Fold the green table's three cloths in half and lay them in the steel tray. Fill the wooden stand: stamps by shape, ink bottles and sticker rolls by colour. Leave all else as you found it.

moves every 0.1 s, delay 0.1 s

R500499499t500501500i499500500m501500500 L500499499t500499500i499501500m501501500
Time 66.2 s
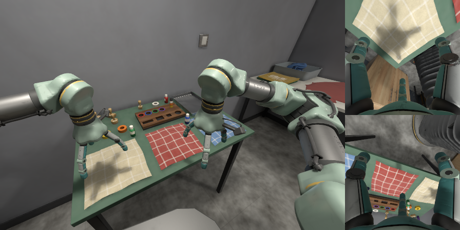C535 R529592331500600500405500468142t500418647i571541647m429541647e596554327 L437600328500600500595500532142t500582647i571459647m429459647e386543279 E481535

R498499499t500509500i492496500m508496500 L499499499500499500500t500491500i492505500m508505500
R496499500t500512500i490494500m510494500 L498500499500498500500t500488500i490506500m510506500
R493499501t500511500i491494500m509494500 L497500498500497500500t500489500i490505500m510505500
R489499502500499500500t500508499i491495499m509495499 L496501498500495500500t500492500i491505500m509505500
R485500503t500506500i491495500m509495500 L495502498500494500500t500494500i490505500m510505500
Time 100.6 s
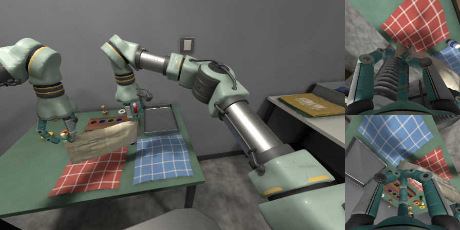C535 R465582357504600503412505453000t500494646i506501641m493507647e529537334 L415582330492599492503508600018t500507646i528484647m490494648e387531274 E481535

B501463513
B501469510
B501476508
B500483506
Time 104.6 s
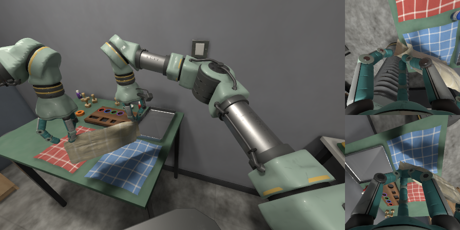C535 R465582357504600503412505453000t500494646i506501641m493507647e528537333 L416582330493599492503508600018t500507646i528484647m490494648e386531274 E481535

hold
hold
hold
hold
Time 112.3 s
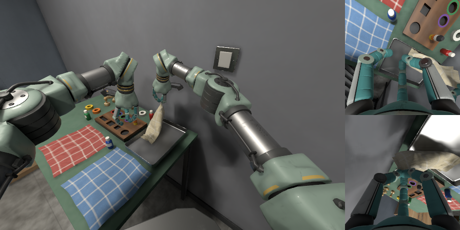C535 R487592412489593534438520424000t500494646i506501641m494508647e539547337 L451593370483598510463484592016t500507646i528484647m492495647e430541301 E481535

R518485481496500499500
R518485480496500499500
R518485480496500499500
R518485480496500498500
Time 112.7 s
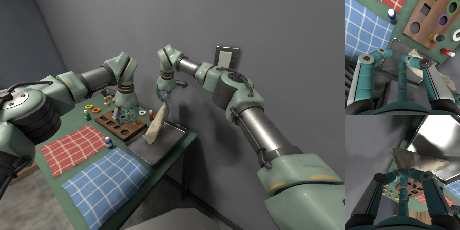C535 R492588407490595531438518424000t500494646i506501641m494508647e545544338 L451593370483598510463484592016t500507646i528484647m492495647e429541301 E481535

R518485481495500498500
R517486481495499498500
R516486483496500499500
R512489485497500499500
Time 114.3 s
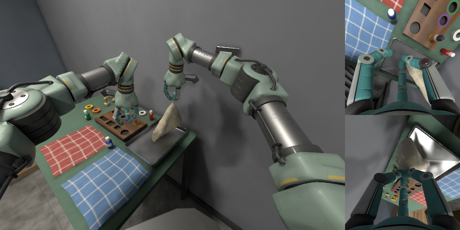C535 R502581398492597523438513422000t500494646i506501641m494508647e557538336 L451593370483598510463484592016t500507646i528484647m492495647e429541301 E481535

hold
hold
hold
hold
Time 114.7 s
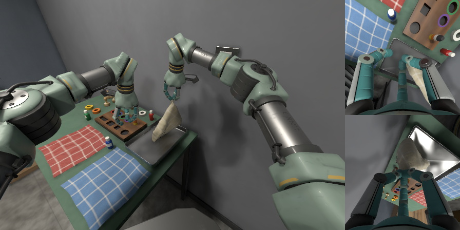C535 R502581398492597523438513422000t500494646i506501641m494508647e557538336 L451593370483598510463484592016t500507646i528484647m492495647e429541301 E481535

hold
L500500498t500511501i487507500m492496500
L501502498501500499500t500518501i495503500m485492500
L502506498501500497500t500520500i504498500m479488500
L503508499501500496500t500522500i511494500m481489500
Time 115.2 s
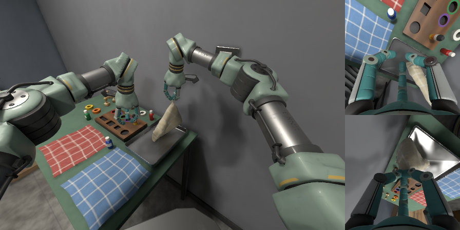C535 R502581398492597523438513422000t500494646i506501641m494508647e556538336 L452594370484598511463484592032t500523647i523487647m480489647e429542301 E481535

L504511499501500496500i510494500
L504513500502500495500
L505514500502500495500
L505514500502500495500
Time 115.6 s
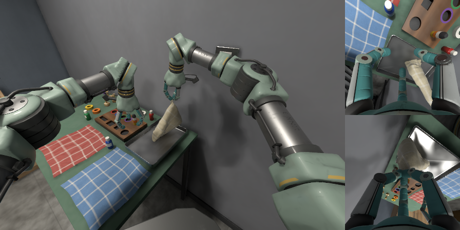C535 R502581398492597523438513422000t500494646i506501641m494508647e557538336 L453599371490599512462485591059t500538647i533481647m468482647e426545301 E481535

L506514499502501495500
L505515499502501495500
L505514500502501494500
L505515500501500494500
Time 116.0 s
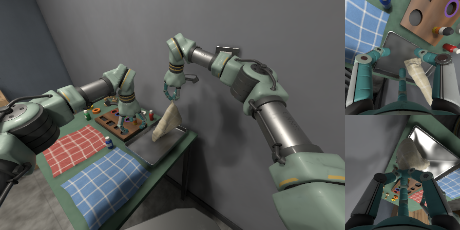C535 R502581398492597523438513422000t500494646i506501641m494508647e557538336 L456604371495599514462485591059t500538647i533481647m468481647e424550301 E481535

L505514500501500495500e499520501
L506514500502500495500
L505513500502500495500
L504512500502501496500
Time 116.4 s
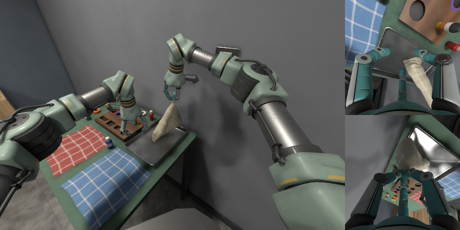C535 R502581398492597523438513422000t500494646i506501641m494508647e557539336 L458609372501599515461486591059t500538647i533481647m467481647e423555301 E481535

L503509499501501497500
L502506499501500498500
hold
L500500498500500499500
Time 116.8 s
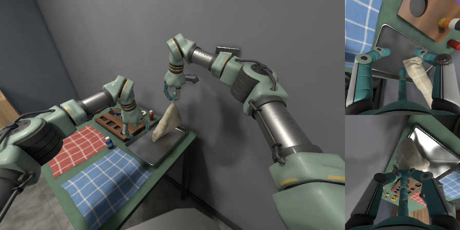C535 R502581398492597523438513422000t500494646i506501641m494508647e557539336 L459612372504599517461486591059t500538647i533481647m467481647e422559301 E481535

hold
L499499498
hold
hold
L499499498501501500500t500508500i506496500m493496500
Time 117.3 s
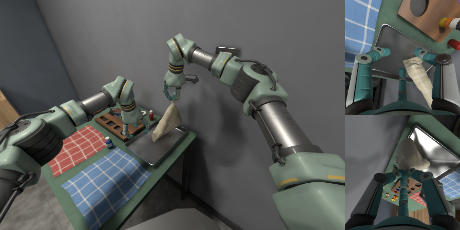C535 R502581398492597523438513422000t500494646i506501641m494508647e557539336 L459612372505599516461487591059t500538647i533481647m467481647e421559301 E481535

L500499498501502499500t500510500i508495500m491495500
L500500498502503499500
L500501499502505498500
L500502499502507498500
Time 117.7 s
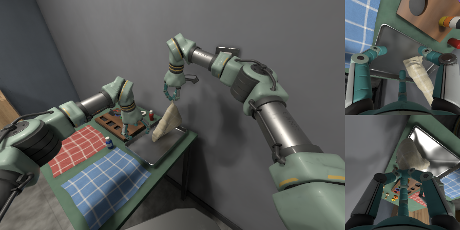C535 R502581398492597523438513422000t500494646i506501641m494508647e557539336 L459613372506598518464486592078t500547647i541476647m459477647e420560301 E481535

L500503499503508497500t500501500
L501504499503509497500
L501505499504510497500
L502505500504511497500
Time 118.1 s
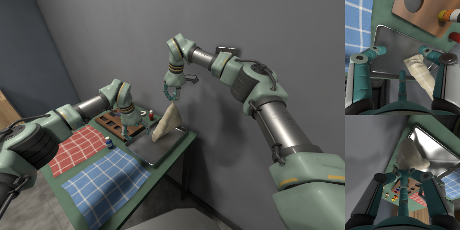C535 R502581398492597523438513422000t500494646i506501641m494508647e557539336 L459615373511597520473484595079t500548647i541476647m459477647e418562300 E481535

L503505501504511496500
L504505501504512496500
L505506501504511496500
L506507501504511497500
